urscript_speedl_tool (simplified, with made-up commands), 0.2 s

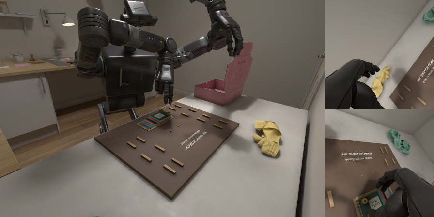R 33 256 665, 0 100 0, -2 0 -100, 45, tips 15 17 124, 24 76 126, 6 77 125, -10 40 66, -21 39 59. L 215 54 654, 0 100 0, -47 0 88, 96, tips 15 12 123, 21 -106 124, 4 -106 125, -13 -107 122, -28 -104 102. Camera 1121, 2 42 91, 100 -4 0

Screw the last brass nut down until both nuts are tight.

right: speedl(in_tool([-0.067, 0.000, -0.180, 0.00, 0.00, 0.00]), a=5)
right: rq_move(134)
right: set_thumb([0.000, 0.000, 0.000])
right: set_index([0.000, 0.000, 0.000])
right: set_middle([0.000, 0.000, 0.000])
right: set_ring([0.000, 0.000, 0.000])
right: set_little([0.000, 0.000, 0.000])
left: speedl(in_tool([0.000, 0.002, -0.001, 0.00, 0.00, 0.00]), a=5)
left: rq_move(0)
left: set_thumb([0.000, 0.000, 0.000])
left: set_index([0.000, 0.000, 0.000])
left: set_middle([0.000, 0.000, 0.000])
left: set_ring([0.000, 0.000, 0.000])
left: set_little([0.000, 0.000, 0.000])
